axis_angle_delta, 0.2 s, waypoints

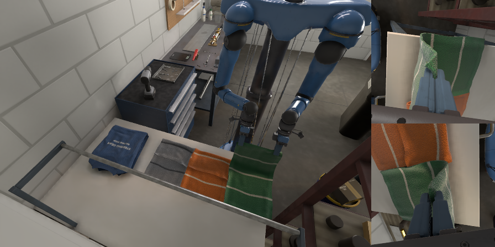R 342 -46 1014, 38 1 -92, -92 0 -38, 8. L 342 154 1013, 38 2 -92, 92 -1 38, 5. Base. Camera 1064 -111 1902, -63 -25 -74, -35 94 -2

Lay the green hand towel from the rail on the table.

right position: -2.6 0.1 -2.6; rotation: -0.12 0.99 -0.05 5.9; gripper: 0.6
left position: -2.4 0.2 -2.6; rotation: -0.16 0.99 0.00 6.5; gripper: 0.0
base: 0.0 0.0 0.0
